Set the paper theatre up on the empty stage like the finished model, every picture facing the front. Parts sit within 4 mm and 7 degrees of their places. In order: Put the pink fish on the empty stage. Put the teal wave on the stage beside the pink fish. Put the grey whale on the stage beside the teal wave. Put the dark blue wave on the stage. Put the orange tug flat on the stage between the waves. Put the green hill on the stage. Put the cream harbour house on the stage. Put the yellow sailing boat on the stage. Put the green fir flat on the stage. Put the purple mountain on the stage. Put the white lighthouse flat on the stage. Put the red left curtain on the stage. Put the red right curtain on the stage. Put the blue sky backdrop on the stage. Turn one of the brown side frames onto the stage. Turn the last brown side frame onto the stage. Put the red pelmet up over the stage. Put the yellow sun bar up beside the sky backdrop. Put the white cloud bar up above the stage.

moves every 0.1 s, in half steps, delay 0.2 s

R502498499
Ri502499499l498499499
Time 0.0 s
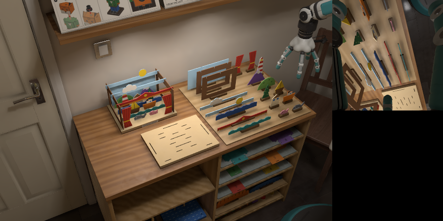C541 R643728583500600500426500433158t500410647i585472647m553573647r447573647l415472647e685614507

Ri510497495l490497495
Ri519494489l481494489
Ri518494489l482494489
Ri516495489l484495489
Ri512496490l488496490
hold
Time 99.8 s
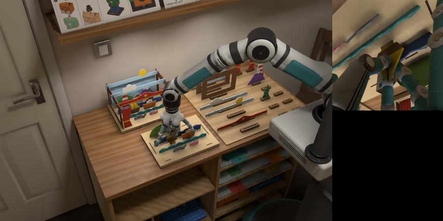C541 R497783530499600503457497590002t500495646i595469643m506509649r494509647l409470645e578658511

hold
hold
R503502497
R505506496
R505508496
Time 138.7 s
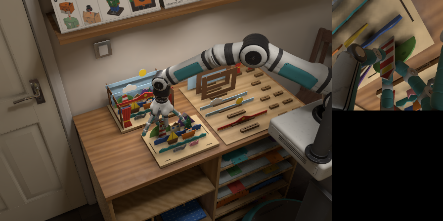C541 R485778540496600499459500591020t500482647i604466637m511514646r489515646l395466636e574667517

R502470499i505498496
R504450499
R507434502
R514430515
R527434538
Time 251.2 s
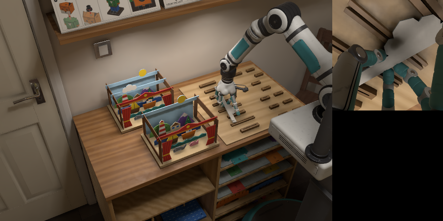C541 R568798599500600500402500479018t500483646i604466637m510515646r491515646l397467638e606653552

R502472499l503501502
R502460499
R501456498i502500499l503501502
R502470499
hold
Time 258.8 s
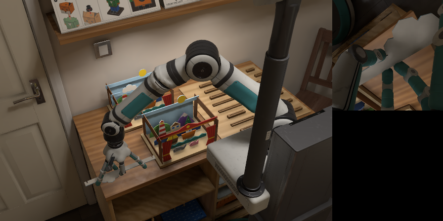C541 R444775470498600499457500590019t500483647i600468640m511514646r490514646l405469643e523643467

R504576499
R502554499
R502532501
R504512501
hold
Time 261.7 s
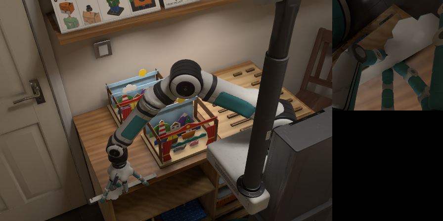C541 R443801470498600499457500590019t500482647i600468640m511514646r490514646l405469643e511660467

Rt500500499m501501500r499501500
Rt500497499m503503500r497503500
Rt500495499i505498496m503503500r496505500l494498496
Ri506498495r496505501l490497493
Rt500498500i506498495r498503500l490497493
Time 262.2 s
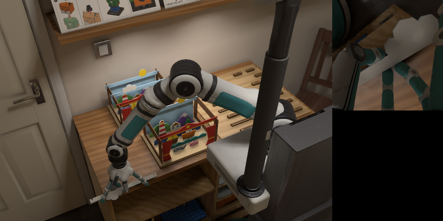C541 R443802470498600499457500590023t500480647i600468640m512516646r489515646l405469643e511660467

R502496499i508497493r499501500l491497493
R502490499i508497493m500501500r499501500l491497493
R502480499r500500501l493497493
R502460499
R502440499i502499498l497499497
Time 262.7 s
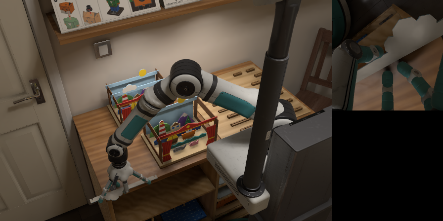C541 R443801470498600499457500590031t500476646i609465633m514519646r486519646l392465634e511660467

R502422499l498500498
R504414499i501500499
R502412499l496499496
R502412499500502500500l496499496
R502414499l496499496
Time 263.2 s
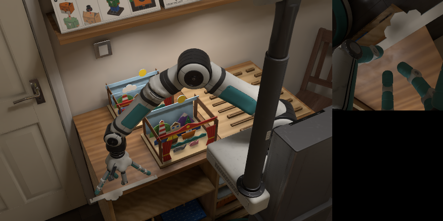C541 R443784470497600499457500590031t500476646i612463629m514519646r486519647l391465633e518649467

R502424499500500500500l496499496
R502446499
R502466499l496498496
R502484499
hold
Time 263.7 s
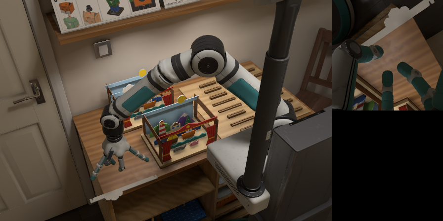C541 R444763470497600499457500590031t500476646i613464629m514519646r486519647l391465633e527639466

hold
Rl496499496
Rl497499497
R501498496t500501500m499499500r502498499
R497498488t500505498i497501503m498496498r503495498l499500499
R489498474502502499500t500501500i500500501m500499500r501498499l497499497
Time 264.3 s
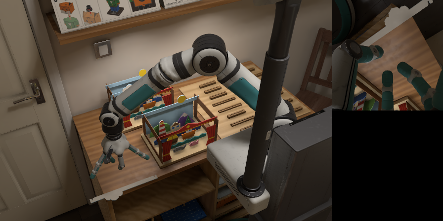C541 R443762470497600499457500590031t500476646i613464629m514519646r486519647l390464632e528638466

R480498458503502497500r499501500l496499496
R478502450511502501500m501502501l496499496
R484510450523502506500r499502501
R496514457535502513500i501499498
R509520466545500521500i502499498
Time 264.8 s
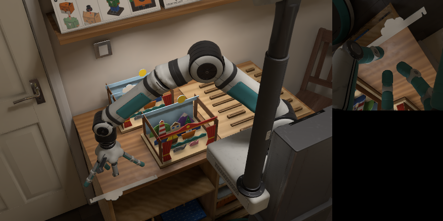C541 R438762461497600505459494591029t500478646i611464631m513518646r486518646l390464632e525641462

R515530471551500525500
R514540475553500525500i503499497
R512554478552500523500i501500499
R512572478550500523500
R509582481549498526500i502500498
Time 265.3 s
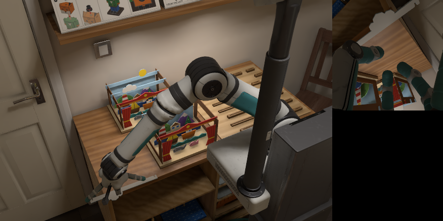C541 R440771453480586548465448578030t500478646i612463630m513519646r486519647l390464632e524645446

R509584487548498524500
R507582494546500522500
R502578501543500521500
R500572506541500520500
R500554506533500514500
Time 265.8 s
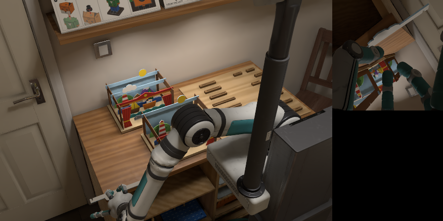C541 R441792450465550579479414546030t500477646i611464631m514519646r486519647l390464632e514671427

R502534506521500509500
R501516504510500506500
hold
hold
R503498503
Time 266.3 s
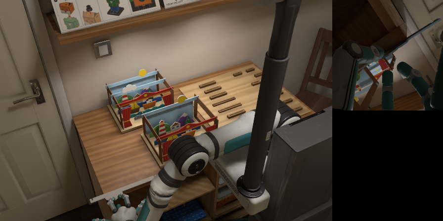C541 R440803451461528588488404526030t500477646i611464631m514519646r486519647l390464632e510697421

hold
R501498504
R498500507
R496502509
R496502509
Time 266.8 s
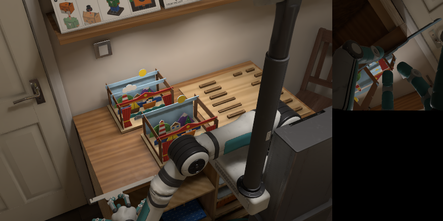C541 R440803452461528588488404526030t500477646i611464631m514519646r486519647l390464632e510697421

R498502509
R499502511
R497502511
R497502511
R497502511498502501500
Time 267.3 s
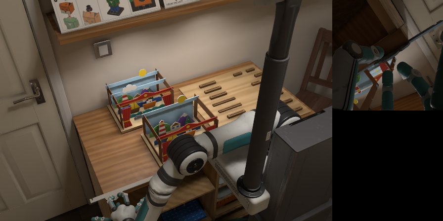C541 R439804454461528588488404526030t500477646i611464631m514519646r486519647l390464632e510697423

R497500511
R497500511
hold
hold
hold
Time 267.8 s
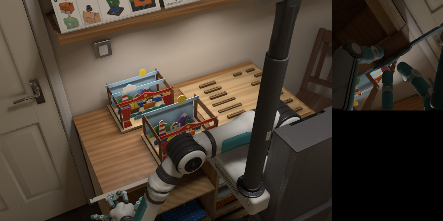C541 R438804457462529588489404527030t500477646i611464631m514519646r486519647l390464632e509698424

Rt500503500i502499498m498498500r502497500l497499497
Rt500504500m497496500r503496500
Rt500504500r503496500
Rt500504500m497496500r503495499
Rt500504500m497496500r503495499
Rt500504500m497496500r503496500
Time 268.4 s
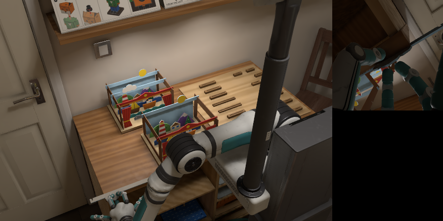C541 R438804457462529588489404527022t500481646i612464630m511516646r489515647l390464632e509698424

Rt500504500m497496500r503496500
Rt500504500m497496500r503496500
Rt500504500m497496500r503496500
Rt500504500m497495500r503496500
Rt500505500m496495499r504496499
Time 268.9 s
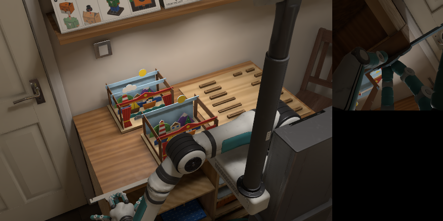C541 R438804457462529588489404527009t500487646i612464630m507510647r493510647l390464632e509698424

Rt500505500m495494501r505495501
Rt500502499m496495500r503498498
Rt500505496i499500501m495495495r505495495l499500499
Rt500509493i495501504m493492491r507492492l503501502
Rt500511493i492502506l506502505
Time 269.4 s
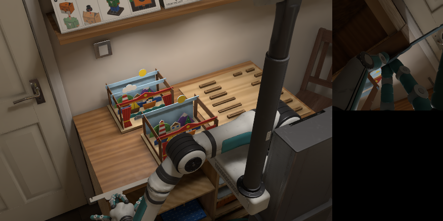C541 R438804457462529588489404527004t500489648i612464630m506507650r493507649l390464632e509698424

R502498501t500509494i493502506l506502505
R502494501t500508495i494502505m494493494l504501503
R502484501i494502504
R500472500i494502504m493493494l502500501
R500458500495500497500
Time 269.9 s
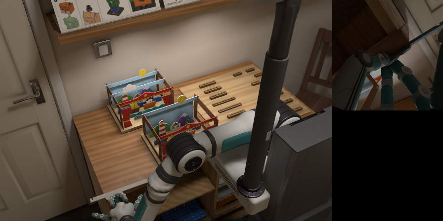C541 R438803457462529588489404527002t500491646i604466637m506507647r494507647l398467639e509698425

R502446501488500495500i494502504l503501502
R501442504478500489500i494502504r507493494l504501502
R500446506464500483500
R500452506450502479500
R500456506445502476500l504502502
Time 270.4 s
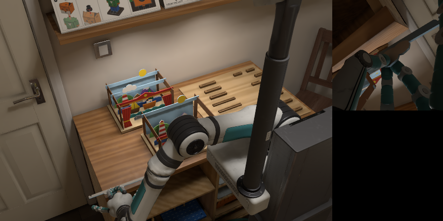C541 R438791457464542583483409539001t500492645i595469643m506507647r494506647l403468641e510682427

R500460506443500474500
R498464509443500474500l505502502
R496466509445500476500t500506497l504501502
R498466507448500477500
R498464507450502477500
